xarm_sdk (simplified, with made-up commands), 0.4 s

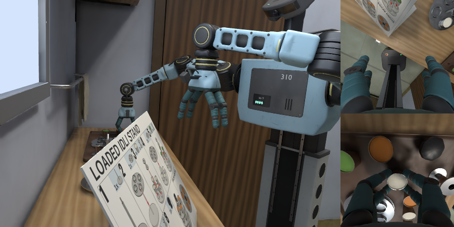R 213 -720 34, 0 1 -100, -88 47 0, 21, tips 19 -18 131, 19 19 131, -19 19 131, -19 -19 131. L 408 -58 246, 0 0 -100, 0 -100 0, 112, tips 19 66 131, 19 -66 131, -19 -66 131, -19 66 131. Base. Camera 1002 455 386, -67 -72 -17, -74 67 7
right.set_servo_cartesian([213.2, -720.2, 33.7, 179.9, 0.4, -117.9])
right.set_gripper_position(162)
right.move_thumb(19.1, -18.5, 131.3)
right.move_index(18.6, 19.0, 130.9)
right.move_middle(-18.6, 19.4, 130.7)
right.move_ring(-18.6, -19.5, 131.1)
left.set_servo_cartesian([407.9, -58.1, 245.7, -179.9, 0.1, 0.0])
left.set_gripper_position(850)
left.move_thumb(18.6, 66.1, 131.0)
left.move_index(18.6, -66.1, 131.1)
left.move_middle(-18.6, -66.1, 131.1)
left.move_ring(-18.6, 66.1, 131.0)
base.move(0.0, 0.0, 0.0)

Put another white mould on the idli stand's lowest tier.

right.set_servo_cartesian([213.2, -720.3, 33.4, 180.0, 0.3, -117.9])
right.set_gripper_position(18)
right.move_thumb(18.6, -9.8, 127.7)
right.move_index(18.6, 3.4, 124.8)
right.move_middle(-18.6, 3.7, 125.2)
right.move_ring(-18.6, -4.1, 125.0)
left.set_servo_cartesian([407.8, -58.2, 245.8, -179.9, 0.1, 0.0])
base.move(0.0, 0.1, 0.0)
